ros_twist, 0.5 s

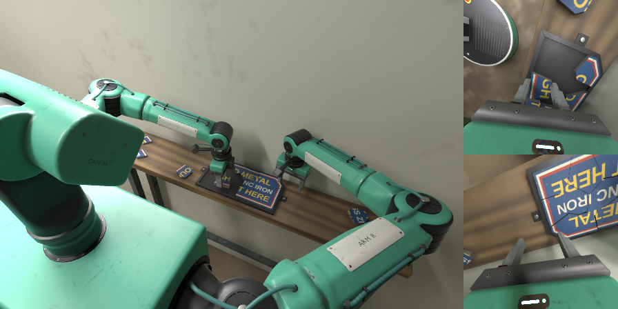R 641 -206 54, 8 -1 -100, 16 99 0, 70. L 554 32 51, 0 1 -100, 99 17 0, 43. Base. Camera -25 -283 780, 67 32 -68, 43 -90 0

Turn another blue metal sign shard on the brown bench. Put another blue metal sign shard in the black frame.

right_twist: {linear: {x: -0.008, y: -0.286, z: 0.000}, angular: {x: 0.00, y: 0.00, z: -0.07}}
right_gripper: {position: 0.070}
left_twist: {linear: {x: 0.000, y: -0.052, z: -0.016}, angular: {x: 0.00, y: 0.01, z: -0.28}}
left_gripper: {position: 0.038}
cmd_vel: {linear: {x: 0.000, y: 0.000}, angular: {z: 0.000}}
